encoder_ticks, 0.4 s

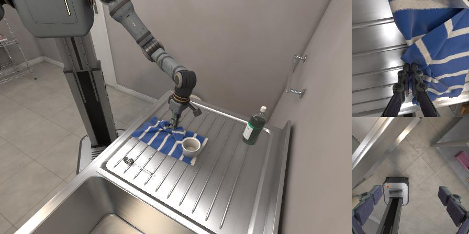R joints 57 0 59 0 -116 0, 641 -216 201, 0 0 -100, 0 -100 0, 106. L joints 18 35 77 41 -99 31, 491 412 20, -2 -15 -99, 61 -79 11, 2. Torso joints 829. Camera 1059 226 601, -71 24 -67, 28 96 5
2691,2048,2723,2047,731,2048,106,2250,2444,2924,2520,925,2402,2,829

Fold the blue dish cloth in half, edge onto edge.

2691,2048,2723,2048,731,2048,106,2240,2461,2962,2528,915,2409,2,829
